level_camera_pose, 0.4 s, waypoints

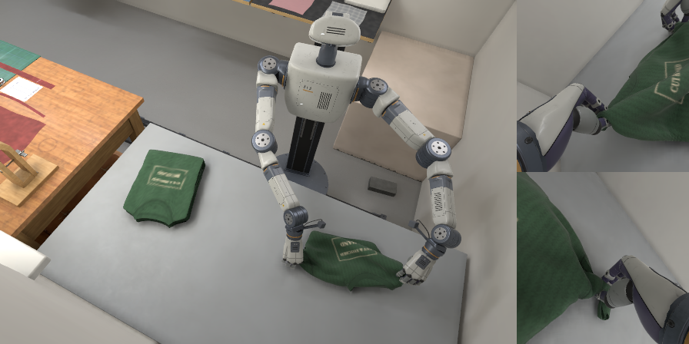R 195 1284 402, 0 100 0, 0 0 -100, 2, tips 14 35 125, 21 51 126, 3 52 126, -13 47 122, -28 49 109. L 577 1189 323, -9 99 -9, 68 13 72, 2, tips 15 -35 126, 22 -52 126, 4 -52 127, -13 -47 122, -28 -49 109. Base. Camera 1299, 3 84 54, 100 -4 0
R549821351500600500500500400002t500500500i500500500m500500500r500500500l500500500 L644797331491599491568513572002t500500500i500500500m500500500r500500500l500500500 B500500500

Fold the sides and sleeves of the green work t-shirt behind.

R548822351500600500500500400000t506544476i497475487m502487493r500499500 L646808328498600497566504575000t506453474i495527486m502515492r500501500
